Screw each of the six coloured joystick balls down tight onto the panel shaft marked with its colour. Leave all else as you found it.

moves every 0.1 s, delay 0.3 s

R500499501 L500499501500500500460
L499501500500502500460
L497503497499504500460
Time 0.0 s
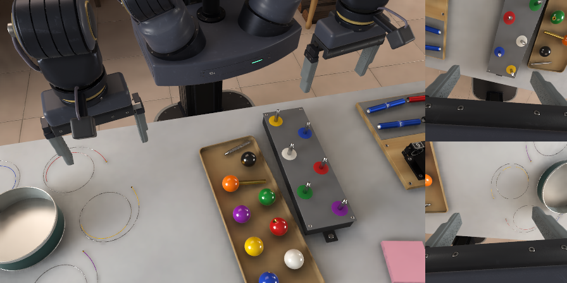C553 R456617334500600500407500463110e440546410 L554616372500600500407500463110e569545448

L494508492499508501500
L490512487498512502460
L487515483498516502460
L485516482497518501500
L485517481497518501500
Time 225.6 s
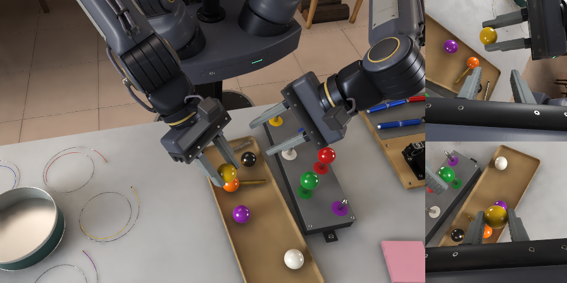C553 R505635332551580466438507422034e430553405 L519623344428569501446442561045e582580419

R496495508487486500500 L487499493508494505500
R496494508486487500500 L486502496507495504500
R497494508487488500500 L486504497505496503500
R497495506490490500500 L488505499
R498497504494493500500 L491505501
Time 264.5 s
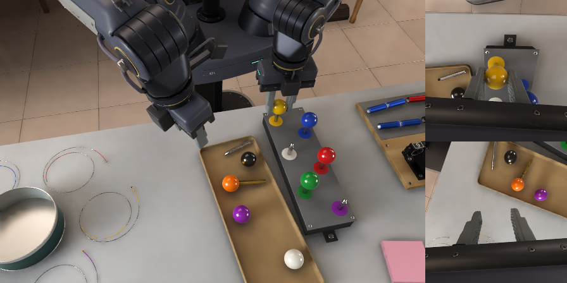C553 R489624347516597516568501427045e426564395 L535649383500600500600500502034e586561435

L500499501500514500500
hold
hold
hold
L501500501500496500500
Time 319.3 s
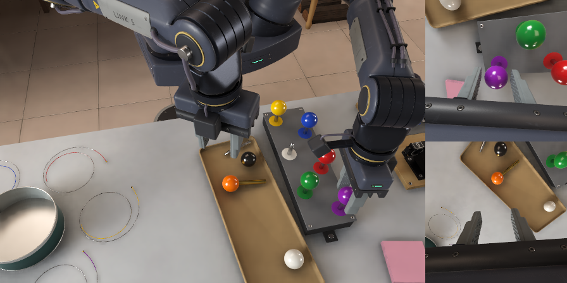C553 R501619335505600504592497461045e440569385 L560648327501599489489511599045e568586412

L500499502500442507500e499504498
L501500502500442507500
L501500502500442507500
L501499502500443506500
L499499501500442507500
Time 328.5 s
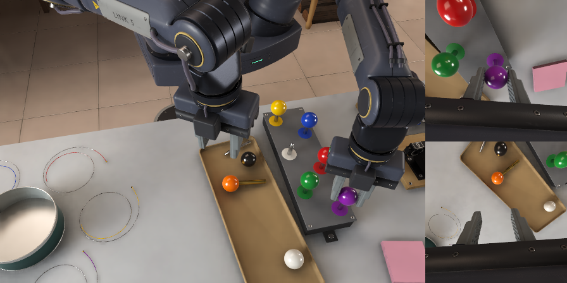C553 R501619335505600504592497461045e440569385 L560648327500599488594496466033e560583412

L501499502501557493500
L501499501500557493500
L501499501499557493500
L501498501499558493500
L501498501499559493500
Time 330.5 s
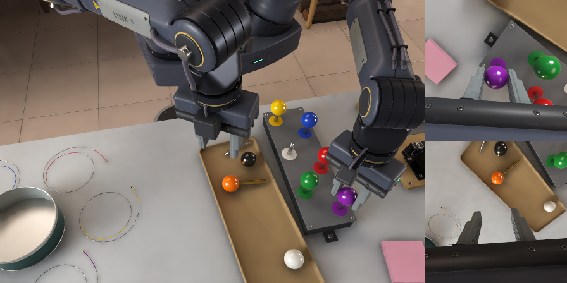C553 R501619335505600504592497461045e440569385 L560648327500599490441508580034e567587411

L500499501499557493500
L500499501500558493500
L500499501500557493500
L500499501500558493500
L500499501501557493500
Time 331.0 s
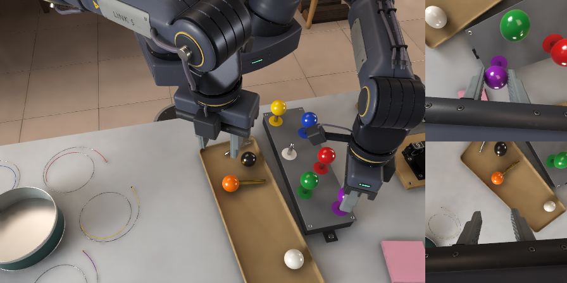C553 R501619335505600504592497461045e440569385 L560649327501599489539510591034e569587412

L500499502501554493511
L500499502500535496500
L500499502500513498500
hold
hold
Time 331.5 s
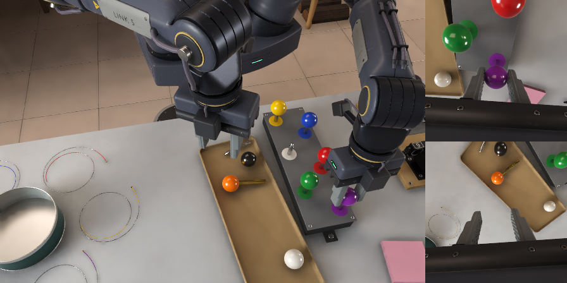C553 R501619335505600504592497461045e440569385 L560648327500599488598502517034e570588412

hold
L501500501500496500500
L501500501500477503500
L500499501500456505500
L500499502499446506500e500501499
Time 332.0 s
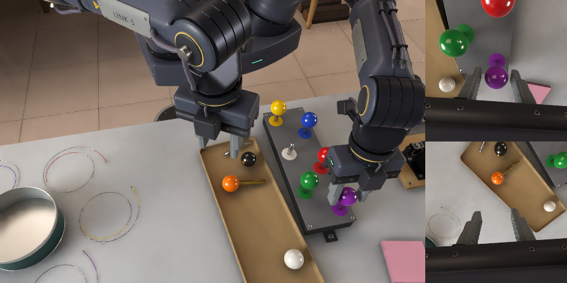C553 R501619335505600504592497461045e440569385 L560648327501599489599501513045e570588412

L500499502499443506500
L501499502499442507500
L500499501499443507500
L500499501500443507500
L500499502500442507500
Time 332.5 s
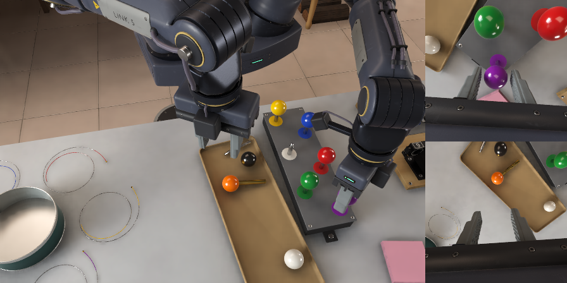C553 R501619335505600504592497461045e440569385 L560649327501599489566508575045e570588412

L500499502500442506500
L501499502500443506500
L500500502500443507500
L500499501499443507500
L500499501499443506500
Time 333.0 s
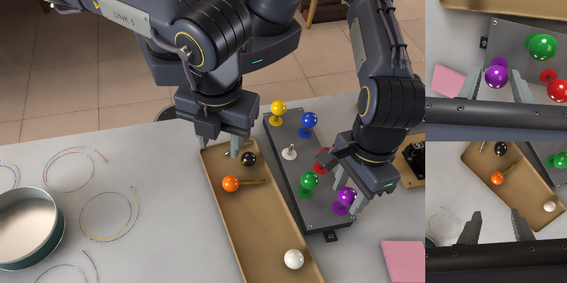C553 R501619335505600504592497461045e440569385 L560648327501599489459511590045e568586412

L500499502500443506500
L501499502500443507500
L501499502499442507500
L500499502499442507500
L499499502500442507500e498503498
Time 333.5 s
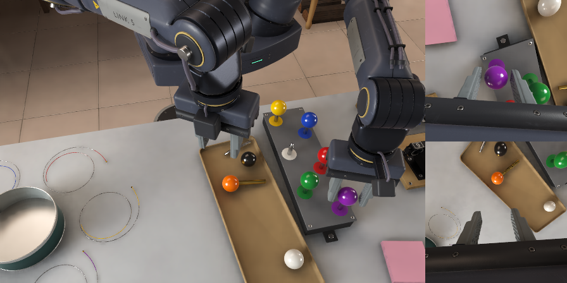C553 R501619335505600504592497461045e440569385 L560648327501599489402503521045e565586412

L500500501500443506500
L501500501500442506500
L500499501499442507500
L500499502499442507500
L501499502499442506500
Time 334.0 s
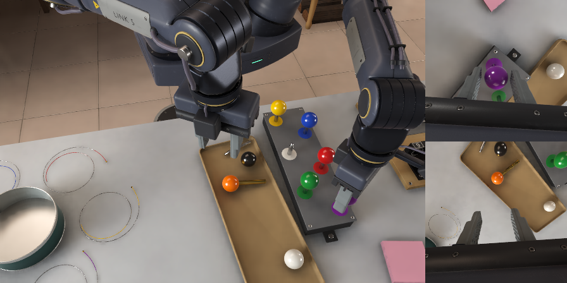C553 R501619335505600504592497461045e440569385 L560649327501599489440492420045e564585412

L501499502499443506500
L500499501499443507500
L500499501500443507500
L500499502500442507500
L501499502499446506460
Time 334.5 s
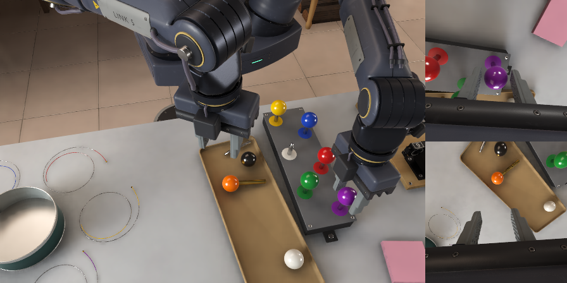C553 R501619335505600504592497461045e440569385 L560648327501599489539489408045e562583412

L501499502499464504460
L500500501500484502460
L500500501500496500500
hold
L500498502500500500465
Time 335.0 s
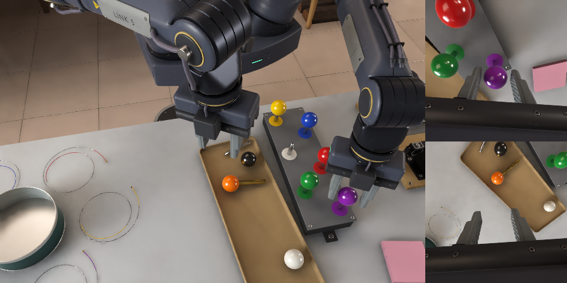C553 R501619335505600504592497461045e440569385 L560648327500599488594496466045e560583412

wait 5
L501498502
L501497502
hold
hold
L501497502500521498500
L501497502500543495500
L501497502500553494500
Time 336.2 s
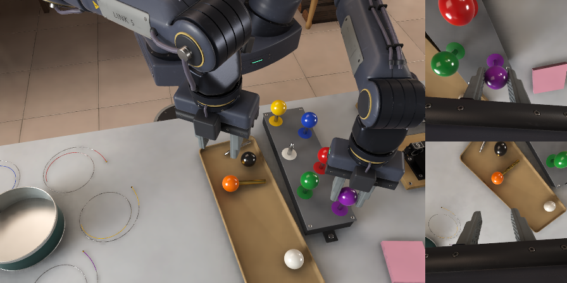C553 R501619335505600504592497461045e440569385 L560649327500599489595496469033e560583412

L501498502499554493500e507502500
L501498502499555493500
L501498502499554493500
L501497502500554493500
L501497502500554494500
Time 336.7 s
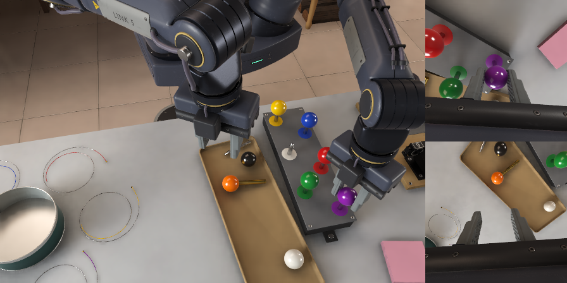C553 R501619335505600504592497461045e440569385 L560649327499599490562492422034e562584412

L501497502500554494500
L501498502500553494500
L501498502500554493500
L501498502500555493500
L501498502501554493500
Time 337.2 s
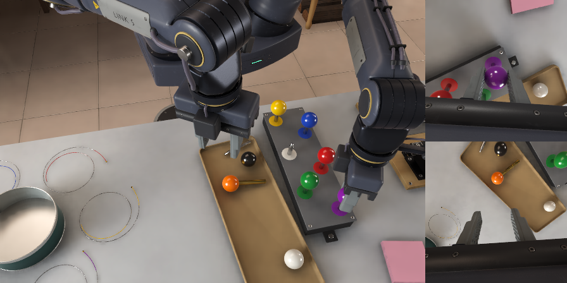C553 R501619335505600504592497461045e440569385 L560649327500599489469490405033e564584412

L501498502501555493500
L501498502500554493500
L501499502500553493500
L501499502500553493500
L501499502500555492500
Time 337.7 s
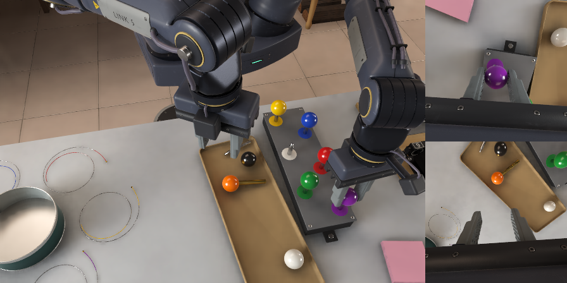C553 R501619335505600504592497461045e440569385 L560648327500599489402498482034e566585412

L501499502500554492500
L501499502500553492500
L501499502499554493500
L501499502499554493500
L501498502500554494500
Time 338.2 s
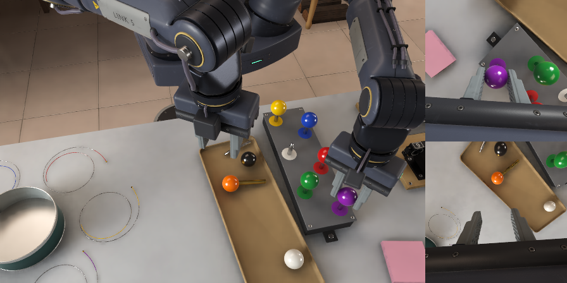C553 R501619335505600504592497461045e440569385 L560648327500599489430508571034e567586412

L500498502500554494500e505506498
L500498502500554494500
L500498502500554494500
L500498502500554494500
L501499502500555493500
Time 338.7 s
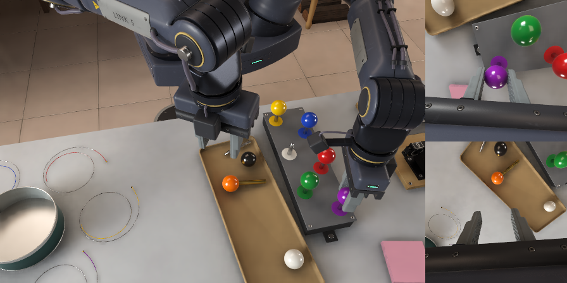C553 R501619335505600504592497461045e440569385 L560649327500599489511511599033e569587412

L501499502500554493500
L501499502501551493511
L501499502501533495500
hold
L501500502500502499500
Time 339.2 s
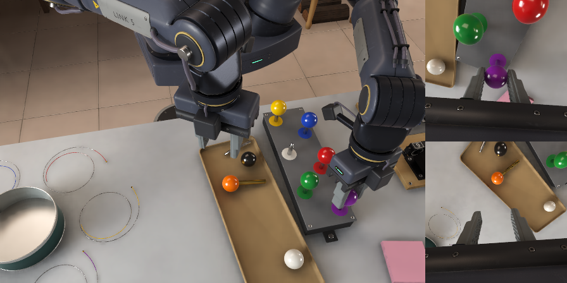C553 R501619335505600504592497461045e440569385 L560648327500599488592505538034e571588412

hold
L500499502
L499499502500496500500
L500499502500477502500
L500499501500456505500
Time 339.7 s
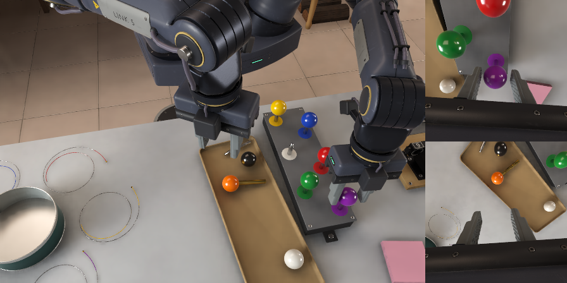C553 R501619335505600504592497461045e440569385 L561649327500599489600501510045e571588412

L500499501499445506500
L500499502499443506500
L500499502499442507500
L500499501499443507500
L500499501500443507500e498505499
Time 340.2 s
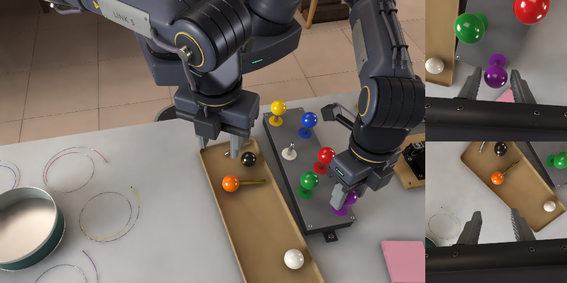C553 R501619335505600504592497461045e440569385 L560649327501599489582506558045e570588412

L500499502500443507500
L501500502500442507500
L500499502500442506500
L500499502500442506500
L501499502499443506500
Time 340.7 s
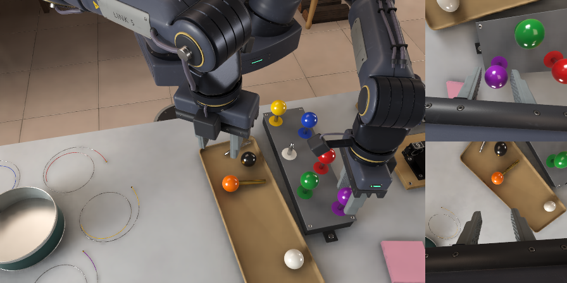C553 R501619335505600504592497461045e440569385 L560648327500599489492511599045e569587412

L501499501499443507500
L500499501499443507500
L500500501500443507500
L500499502500442507500
L500499502500442507500
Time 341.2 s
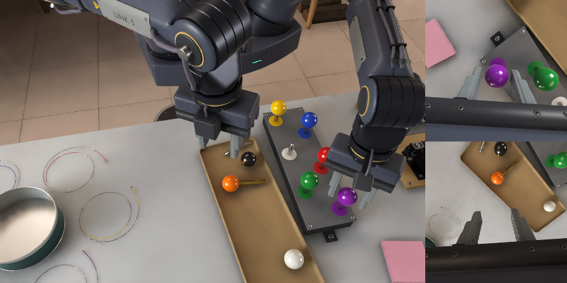C553 R501619335505600504592497461045e440569385 L561648327501599489410506543045e567585412

L500499502499442506500
L500500502499443506500
L501499501499442507500
L501499501500442507500
L500499502500442507500
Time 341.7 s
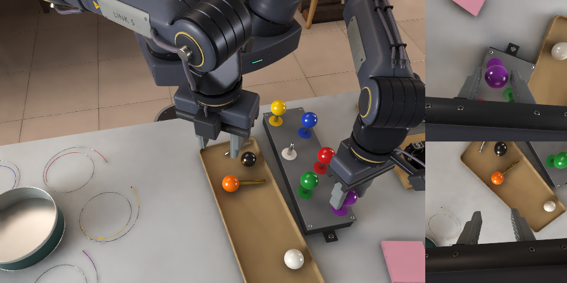C553 R501619335505600504592497461045e440569385 L560648327501599489417494445045e565585412

L500499502499443507500
L501499501499443506500
L500499502500442506500e499503499
L500499502500445506460
L501499502499464504460
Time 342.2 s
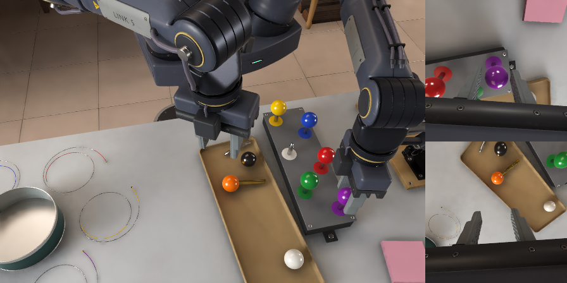C553 R501619335505600504592497461045e440569385 L560648327500599489506489401045e563583412

L500500501499485502460
hold
L501499501500499500465
hold
hold
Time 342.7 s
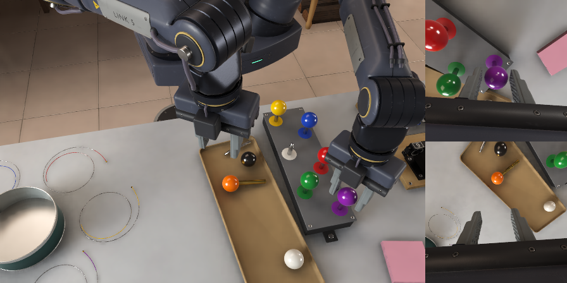C553 R501619335505600504592497461045e440569385 L560648327501599489572492431035e562583412

hold
hold
L500499501500523498500
L500499501500546495500
L500499501500556494500
L500499502500558493500
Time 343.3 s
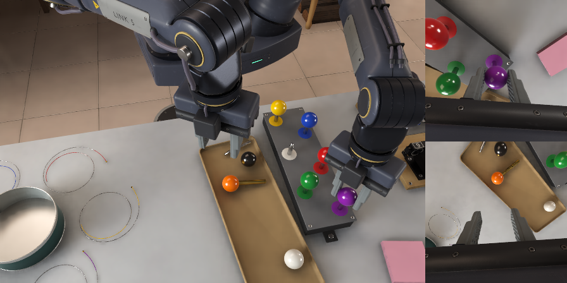C553 R501619335505600504592497461045e440569385 L560648327501599489570492429033e562583412

L500499502499558493500
L500499502499557493500
L500499502500557494500
L500499502501558493500
L500499502501558493500
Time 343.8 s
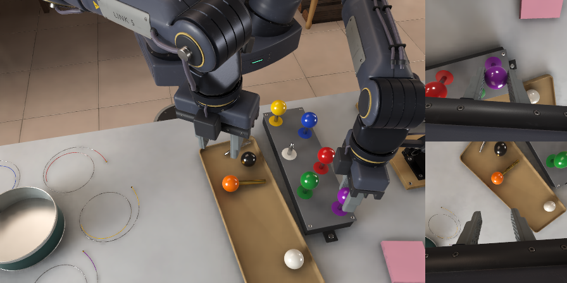C553 R501619335505600504592497461045e440569385 L560649327500599489478489403034e564584412

L500499502501557493500
L501499503501558493500
L501500503501558492500
L501500503500559492500
L501500503500557492500
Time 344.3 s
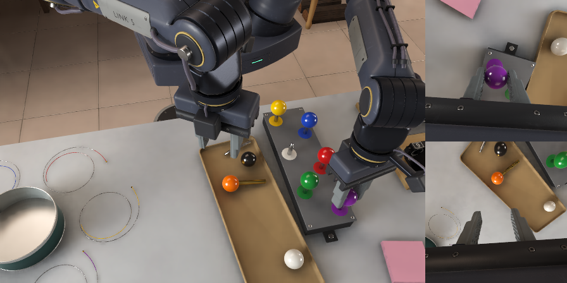C553 R501619335505600504592497461045e440569385 L560648327499599488405496469034e566585412

L501500502500557492500
L501500502500557491500
L501500502500558491500
L501500502499558492500
L501499502500558493500
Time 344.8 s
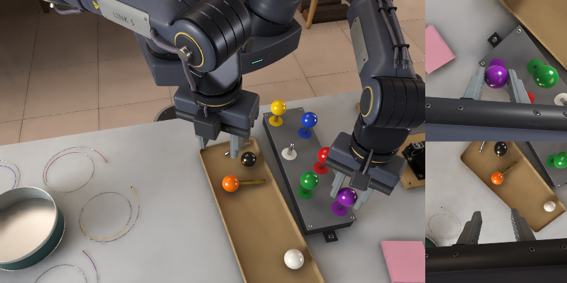C553 R501619335505600504592497461045e440569385 L560648327499599489419506558034e567586412

L501499502500557493500
L501499502500556493500e505506499
L501499502500558493500
L501499502500558493500
L501499502500558493500
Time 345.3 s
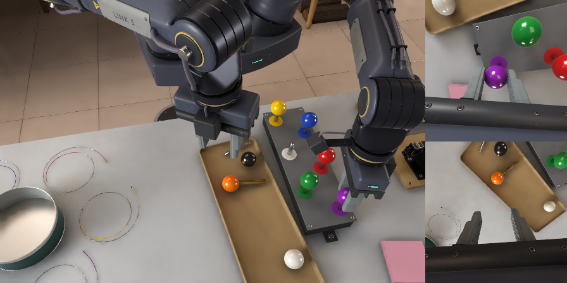C553 R501619335505600504592497461045e440569385 L560649327501599489519511598034e568587412

L501499502501557493500
L501500502501554493511
L501500502501535495500
hold
L501500502500502499500
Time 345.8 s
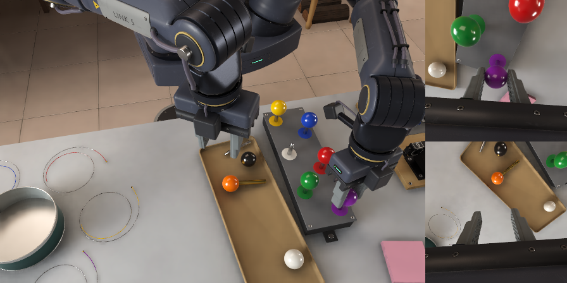C553 R501619335505600504592497461045e440569385 L560648327500599488590505542034e571588412

hold
hold
L500499501500496500500
L500499501500477502500
L500499501500456505500
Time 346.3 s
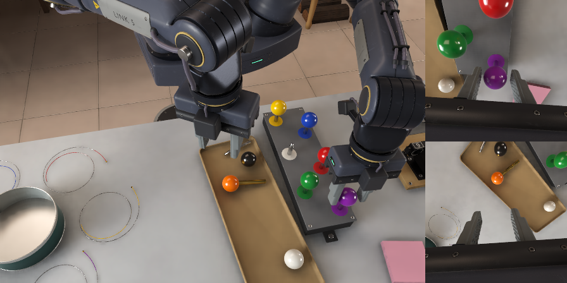C553 R501619335505600504592497461045e440569385 L561649327500599489599501513045e571588412

L500499501499445506500
L500499502499443506500
L500499502499443507500
L501499502500443507500
L500499502500442507500
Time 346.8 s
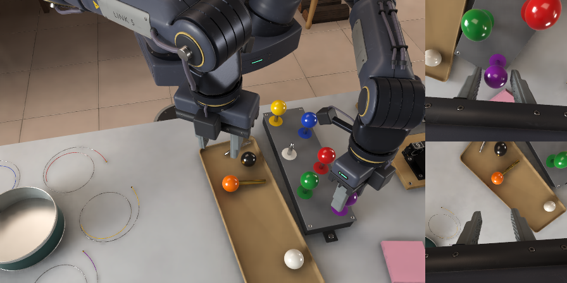C553 R501619335505600504592497461045e440569385 L560649327501599489580506560045e570588412

L499499501500442506500
L500499501500444506500
L501500502499442507500e500502499
L501499502499442507500
L501499502500442506500
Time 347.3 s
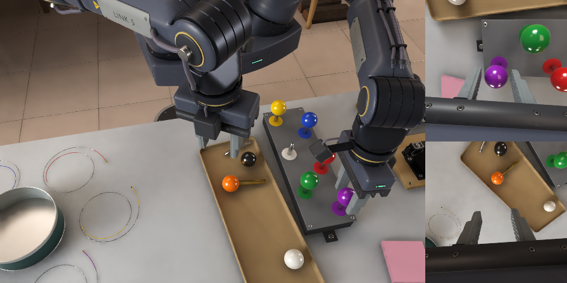C553 R501619335505600504592497461045e440569385 L560648327501599489479511597045e568586412

L500499501500442506500
L499500502499443507500
L500499502499443507500
L501499502500443507500
L501499501500442507500
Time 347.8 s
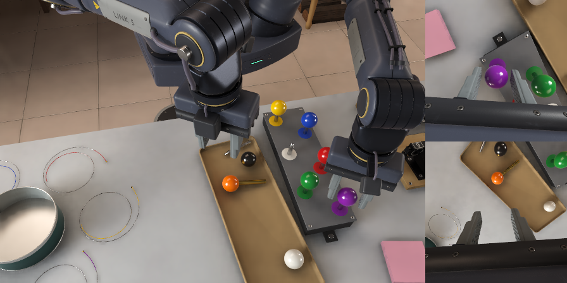C553 R501619335505600504592497461045e440569385 L560649327501599489405504530045e566586412

L500499501499443506500
L500499502499443506500
L500499502499443507500
L501500502500443507500
L500500501500444507500
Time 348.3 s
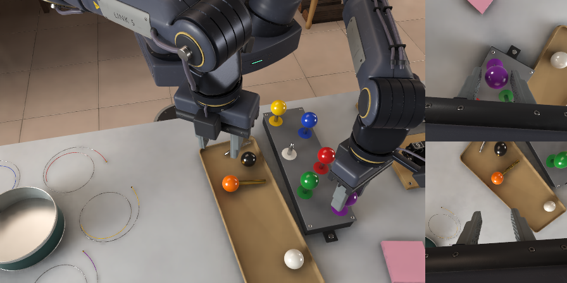C553 R501619335505600504592497461045e440569385 L560649327501599489419494442045e564585412

L500499501499443506500
L500499501499443506500e499500499
L500499502499442507500
L501500502500445507460
L500499502500464504460
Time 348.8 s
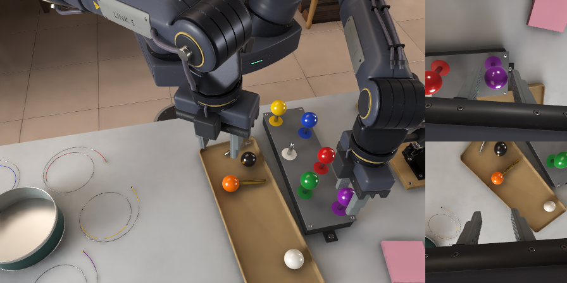C553 R501619335505600504592497461045e440569385 L560649327500599489508489401045e562584412

L500499501500484501460
hold
L501499502500499500460
hold
hold
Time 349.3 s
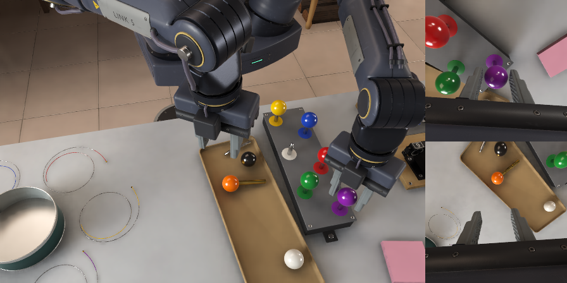C553 R501619335505600504592497461045e440569385 L560649327501599489574492433041e561583412

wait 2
L501499502500522498500
L501499502500543496500
L501499502500552494500
L501499502500555493500
L501499502500554493500
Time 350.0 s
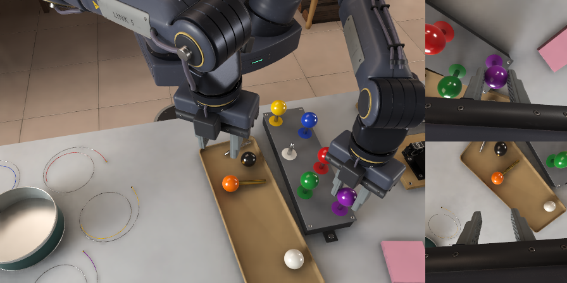C553 R501619335505600504592497461045e440569385 L560649327500599489560491420034e562583412

L501499502500555494500
L501499502500555494500
L501499502500555494500
L501499502500553493500
L501499502501553493500
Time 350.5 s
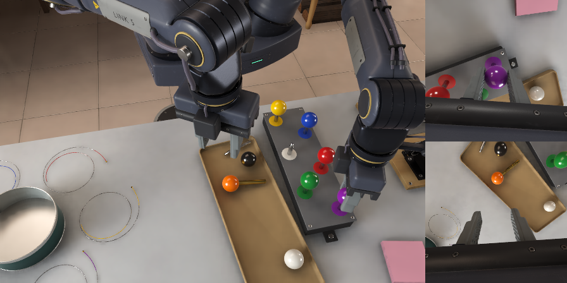C553 R501619335505600504592497461045e440569385 L560649327500599489467490406034e563584412

L501499502501554493500
L501500502501554493500
L501500502500554493500
L501500502500553492500
L501500502500553492500
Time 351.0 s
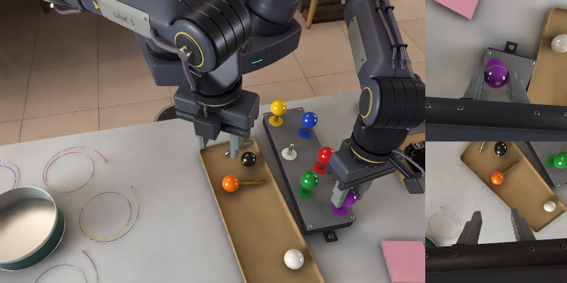C553 R501619335505600504592497461045e440569385 L560649327500599489407496464034e565585412

L501500502500554492500e504506499
L501500502500553493500
L501499502500555493500
L501499502500553493500
L501499502499554493500
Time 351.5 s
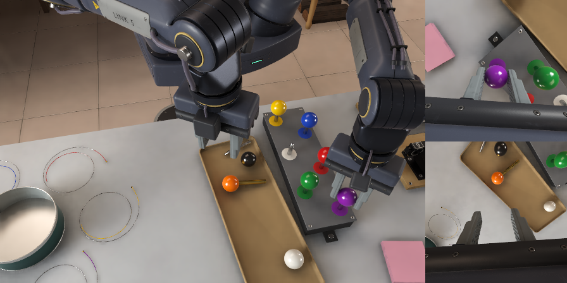C553 R501619335505600504592497461045e440569385 L560649327500599489424507564034e567586412

L501499502499554494500
L500499502500554494500
L500499502500554493500
L500499502500553494500
L500499502501553494500
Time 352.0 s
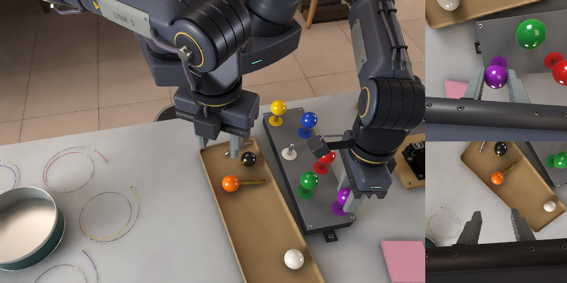C553 R501619335505600504592497461045e440569385 L560649327500599489511511599033e569587412

L501499502501554493500
L501499502500554493500
L501499502500550494511
L501499502501532496500
L501500502501513497500
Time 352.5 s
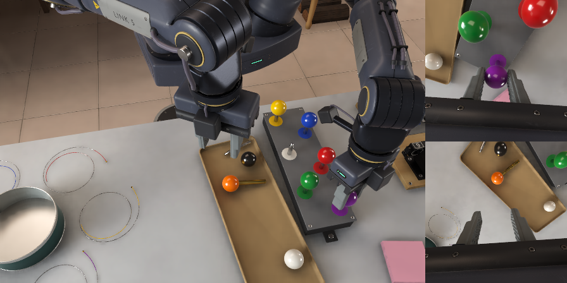C553 R501619335505600504592497461045e440569385 L560649327500599488588505547034e570588412

hold
hold
hold
L500499502
hold
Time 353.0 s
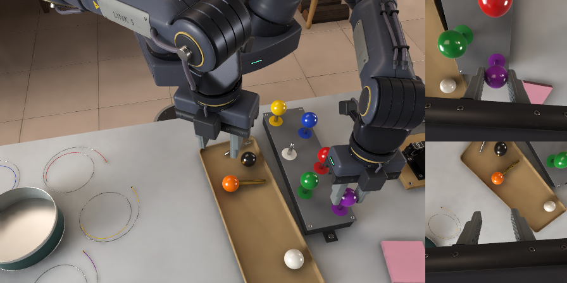C553 R501619335505600504592497461045e440569385 L560649327500599488599502510034e571588412

L500499502500496500500
L500499501499477503500
L500499501499456505500
L500499501499446506500
L500499502500443507500
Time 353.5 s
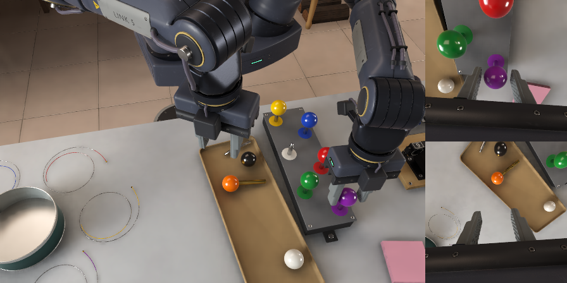C553 R501619335505600504592497461045e440569385 L560649327501599489599500512045e570588412

L501499502500442507500e499502499
L500499501499443507500
L500500501499443506500
L500499502500442506500
L500499502500442507500
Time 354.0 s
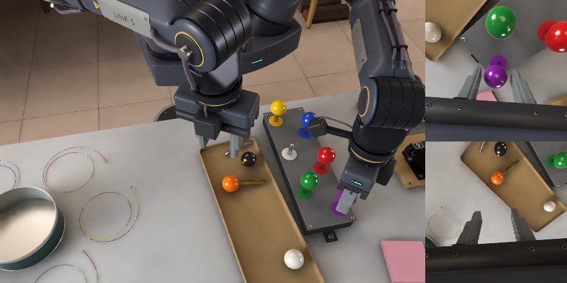C553 R501619335505600504592497461045e440569385 L560649327501599489542510590045e569587412

L501499502500442507500
L501499502499443507500
L500499502499443506500
L500499501500442506500
L500499501500443507500
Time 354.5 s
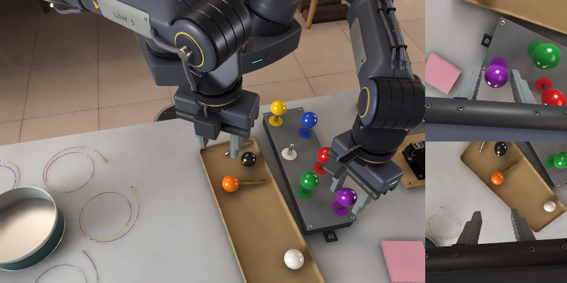C553 R501619335505600504592497461045e440569385 L560649327501599489443509581045e568586412

L500500501499443507500
L501499502499443507500e499501499
L500499502500443507500
L501499502500443506500
L500499502500443506500
